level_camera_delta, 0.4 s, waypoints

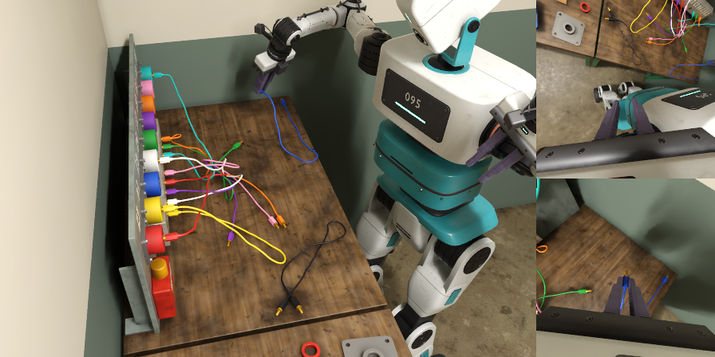R -26 803 1381, -31 89 32, 72 0 69, 14. L 421 614 742, -23 91 34, -48 -41 78, 28. Base. Camera 953, 0 65 76, 100 0 0

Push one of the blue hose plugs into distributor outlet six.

R454467388497452496486 L500500500500500500501 B500500500
